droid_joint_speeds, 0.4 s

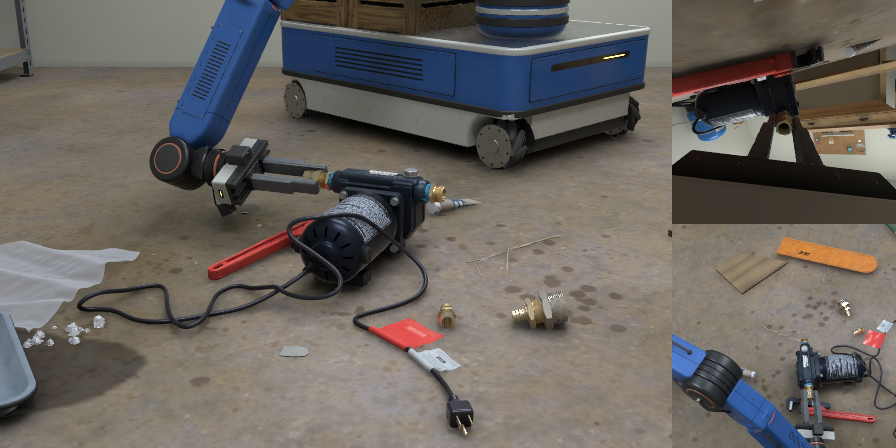R joints 95 95 53 63 106 51, 435 -812 108, 91 42 1, -39 83 39, 30. Camera 1507 -1666 511, -72 61 -33, 65 76 -1

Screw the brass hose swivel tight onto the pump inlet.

[0.00, 0.00, -0.02, -0.01, 0.00, 2.00, 1.00]
